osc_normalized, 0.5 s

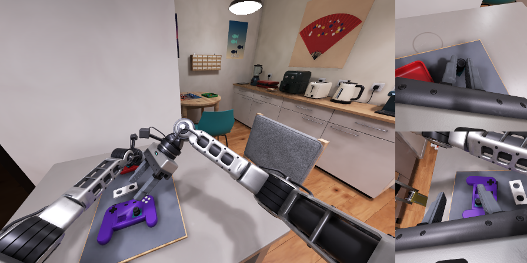R 405 121 188, -37 70 -61, 89 45 -2, 60. L 728 164 53, 77 -25 -59, -31 -95 0, 17. Base. Camera 130 -13 497, 87 -12 -47, -14 -99 0

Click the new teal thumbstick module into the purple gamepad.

[0.000, 0.000, 0.000, 0.000, 0.000, 0.000, -0.10, -0.440, 0.057, 0.170, 0.004, -0.002, -0.205, 1.00, 0.000, 0.000, 0.000]
